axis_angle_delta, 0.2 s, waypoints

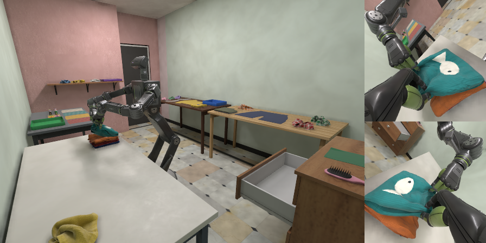R 479 -63 942, 22 10 -97, -8 99 8, 0, tips 15 45 124, 16 62 125, 7 45 63, -10 43 56, -22 42 51. L 470 54 943, 18 3 -98, -6 100 2, 0, tips 16 -40 122, 16 -57 124, 7 -45 63, -10 -42 56, -22 -42 51. Base. Camera 734 1571 1370, -56 -78 -27, -81 59 -2

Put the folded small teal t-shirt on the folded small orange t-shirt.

right position: 1.3 0.1 -1.8; rotation: 0.19 0.96 -0.22 0.3; thumb: 0.5 3.5 -2.1; index: 0.8 -3.8 -2.1; middle: 0.0 -0.1 0.0; ring: 0.0 0.0 0.0; little: 0.1 0.0 0.0
left position: 1.3 0.1 -1.9; rotation: -0.32 0.94 -0.07 0.4; thumb: 0.3 -3.0 -1.6; index: 0.7 3.3 -1.9; middle: 0.0 0.0 0.0; ring: 0.0 0.1 0.1; little: 0.0 0.0 0.0
base: 0.0 -0.1 0.0
